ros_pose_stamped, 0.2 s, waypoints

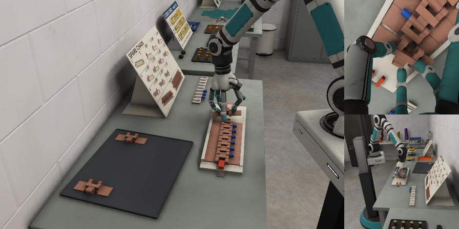R 300 -381 62, -12 12 -99, 80 -58 -17, 40, tips 0 -28 147, 107 -34 135, 17 23 147, -16 22 145, -103 -34 138. Base. Camera 632 745 703, -9 -86 -50, -99 11 -2
pose: {position: {x: 0.3004, y: -0.3813, z: 0.0619}, orientation: {x: -0.888, y: -0.453, z: 0.025, w: 0.082}}
gripper: {position: 0.0404}
thumb: {thumb_x: 0.0000, thumb_y: -0.0282, thumb_z: 0.1465}
index: {index_x: 0.1070, index_y: -0.0343, index_z: 0.1346}
middle: {middle_x: 0.0171, middle_y: 0.0235, middle_z: 0.1468}
ring: {ring_x: -0.0160, ring_y: 0.0221, ring_z: 0.1453}
little: {little_x: -0.1029, little_y: -0.0338, little_z: 0.1376}
base: {forward: 0.0000, left: 0.0000, turn_left: 0.000}

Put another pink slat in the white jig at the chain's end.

pose: {position: {x: 0.2907, y: -0.3872, z: 0.0614}, orientation: {x: -0.887, y: -0.454, z: 0.032, w: 0.083}}
gripper: {position: 0.0258}
thumb: {thumb_x: 0.0000, thumb_y: -0.0249, thumb_z: 0.1451}
index: {index_x: 0.1069, index_y: -0.0342, index_z: 0.1347}
middle: {middle_x: 0.0151, middle_y: 0.0193, middle_z: 0.1453}
ring: {ring_x: -0.0162, ring_y: 0.0226, ring_z: 0.1457}
little: {little_x: -0.1067, little_y: -0.0351, little_z: 0.1343}
